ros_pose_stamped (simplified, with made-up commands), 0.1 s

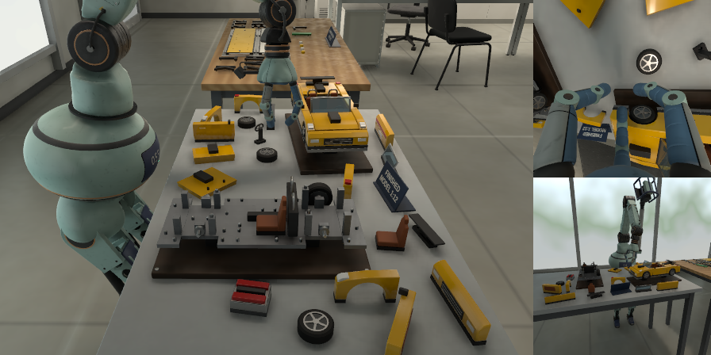R 398 -51 128, 1 -20 -98, 52 84 -16, 38, tips 0 -27 147, 23 14 147, -23 13 147. Base. Camera 396 -1085 550, -2 87 -49, 100 2 0
pose: {position: {x: 0.3980, y: -0.0509, z: 0.1279}, orientation: {x: 0.268, y: 0.958, z: -0.095, w: 0.032}}
gripper: {position: 0.0383}
thumb: {thumb_x: 0.0000, thumb_y: -0.0275, thumb_z: 0.1465}
index: {index_x: 0.0234, index_y: 0.0136, index_z: 0.1467}
middle: {middle_x: -0.0233, middle_y: 0.0135, middle_z: 0.1467}
base: {forward: 0.0000, left: 0.0000, turn_left: 0.000}

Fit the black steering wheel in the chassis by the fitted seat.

pose: {position: {x: 0.3871, y: -0.0153, z: 0.1278}, orientation: {x: 0.073, y: 0.995, z: -0.068, w: 0.008}}
thumb: {thumb_x: 0.0000, thumb_y: -0.0273, thumb_z: 0.1471}
index: {index_x: 0.0236, index_y: 0.0138, index_z: 0.1468}
middle: {middle_x: -0.0236, middle_y: 0.0137, middle_z: 0.1468}
base: {forward: 0.0000, left: -0.0001, turn_left: 0.000}
